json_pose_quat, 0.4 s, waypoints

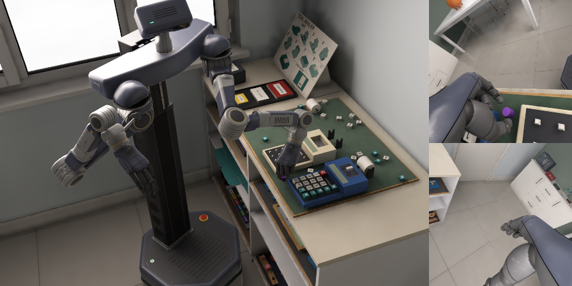R 276 -365 319, 1 0 -100, 100 1 1, 96, tips 15 -12 123, 21 106 124, 4 106 125, -13 107 122, -28 104 102. L 431 185 45, 0 -1 -100, -13 99 -1, 17, tips 15 -24 124, 15 -69 125, 6 -43 74, -10 -40 67, -21 -39 59. Base. Camera 1314 -1035 1406, -56 55 -62, 73 68 -7
{"right": {"position": [0.276, -0.365, 0.319], "rotation": [0.001, 0.705, 0.709, 0.003], "gripper": 0.096, "thumb": [0.015, -0.012, 0.123], "index": [0.021, 0.106, 0.124], "middle": [0.004, 0.106, 0.125], "ring": [-0.013, 0.107, 0.122], "little": [-0.028, 0.104, 0.102]}, "left": {"position": [0.431, 0.185, 0.045], "rotation": [0.001, 0.067, -0.998, 0.004], "gripper": 0.017, "thumb": [0.015, -0.024, 0.124], "index": [0.015, -0.069, 0.125], "middle": [0.006, -0.043, 0.074], "ring": [-0.010, -0.040, 0.067], "little": [-0.021, -0.039, 0.059]}, "base": [0.000, 0.000, 0.000]}

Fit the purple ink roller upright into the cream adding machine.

{"left": {"position": [0.431, 0.185, 0.032], "ring": [-0.010, -0.040, 0.066], "little": [-0.021, -0.039, 0.060]}}
